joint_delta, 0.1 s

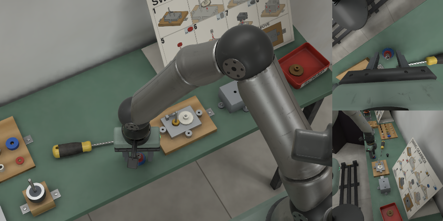R joints -16 35 20 119 -22 30 79, 409 237 30, -1 0 -100, 45 89 0, 49. Torso joints 505. Camera -165 480 1331, 44 -25 -86, -47 -88 1

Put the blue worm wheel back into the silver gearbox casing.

R484519482500488478512500
